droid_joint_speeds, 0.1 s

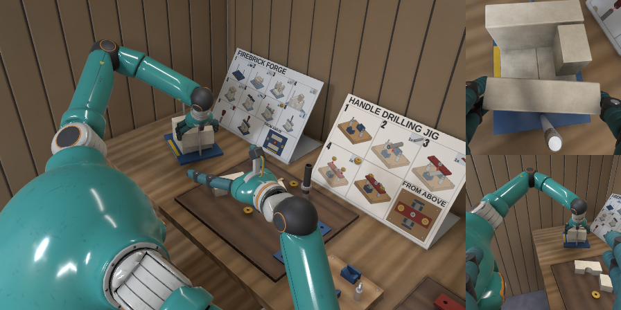R joints 54 64 20 139 128 -57 82, 301 -92 362, 1 99 -14, 100 -2 -1, 126, tips 0 -75 146, 12 74 147, -12 74 147. L joints 138 86 -124 113 -105 83 37, 503 437 95, 18 54 -83, 96 -29 2, 108, tips 0 63 147, 12 -62 147, -12 -62 147. Torso joints 401. Base. Camera -75 -728 895, 43 70 -57, 85 -53 0

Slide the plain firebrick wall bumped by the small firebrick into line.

[0.00, 0.00, 0.00, 0.00, 0.00, 0.00, 0.00, 0.00, 0.000, 0.000, 0.000, 0.000, 0.000, 0.000, 0.000, 0.000, 0.000, 0.01, 0.01, 0.01, -0.03, 0.03, 0.03, -0.01, 0.26, 0.000, 0.000, 0.000, 0.000, 0.000, 0.000, 0.000, 0.000, 0.000, 0.000, 0.000, 0.000, 0.00]
